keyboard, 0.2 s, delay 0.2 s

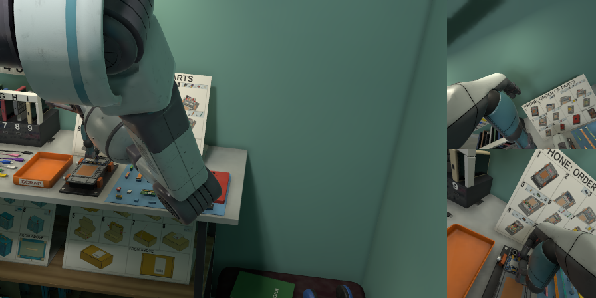R -338 663 1316, -2 100 -8, 22 8 97, 0, tips 24 43 134, 27 74 136, 9 54 92. L -342 198 1368, 0 100 0, -2 0 -100, 119, tips 22 14 152, 30 -130 154, 6 -130 154. Camera 707, 3 42 91, 100 -7 0

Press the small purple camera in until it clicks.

R> f6
